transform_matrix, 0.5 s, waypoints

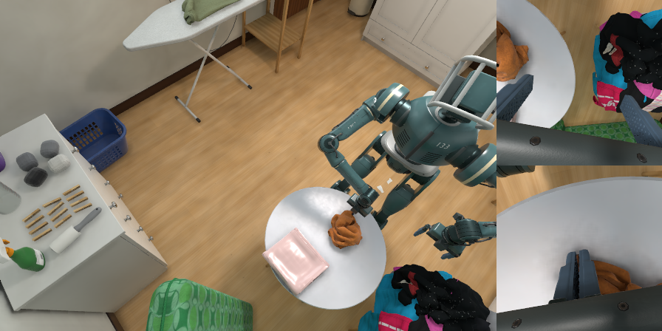R 344 -2 727, 1 0 -100, 0 100 0, 3. L 383 281 1016, 0 0 -100, 0 100 0, 110. Base. Camera 1094 -39 2134, -34 -33 -88, -73 68 2
right matrix: -1.000 0.003 0.011 0.344 0.003 1.000 0.000 -0.002 -0.011 0.000 -1.000 0.727; gripper: 0.003
left matrix: -1.000 0.000 0.001 0.383 0.000 1.000 0.000 0.281 -0.001 0.000 -1.000 1.016; gripper: 0.110
base: 0.000 0.000 0.000

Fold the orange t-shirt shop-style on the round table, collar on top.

right matrix: -0.996 -0.059 0.070 0.365 -0.058 0.998 0.008 0.002 -0.070 0.004 -0.998 0.801; gripper: 0.000
